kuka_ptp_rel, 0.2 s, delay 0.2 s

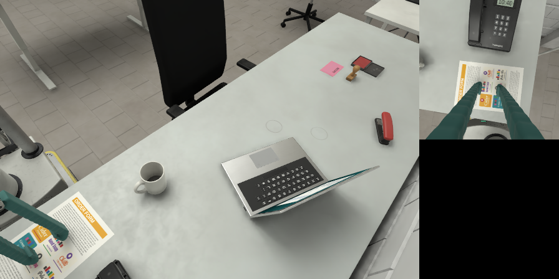R joints -15 0 133 0 47 13, 499 120 788, 0 0 -100, 5 -100 0, 60. Torso joints 185. Camera 943 306 1535, -41 45 -79, 70 71 4

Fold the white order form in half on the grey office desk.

PTP_REL {A1 0.01, A2 0.31, A3 0.39, A4 0.00, A5 -0.70, A6 -0.01}
